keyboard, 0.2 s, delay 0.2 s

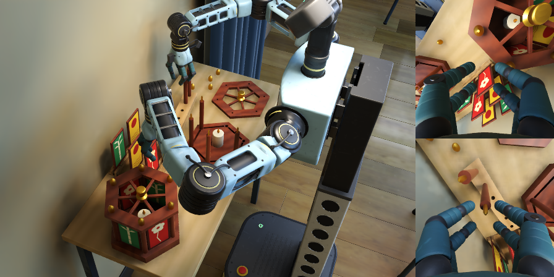R -72 1120 1360, 0 100 0, 65 0 -76, 27, tips 19 -21 131, 19 22 131, -19 21 131, -19 -22 131. L -119 1040 925, 0 100 0, -93 0 -36, 27, tips 18 22 131, 19 -22 131, -19 -22 131, -19 22 131. Base. Camera 1285, 2 73 68, 100 -2 0

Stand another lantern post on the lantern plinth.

R> f1 x14 thumb 0 3 0 index 0 -3 1 middle 0 -2 1 ring 0 2 1
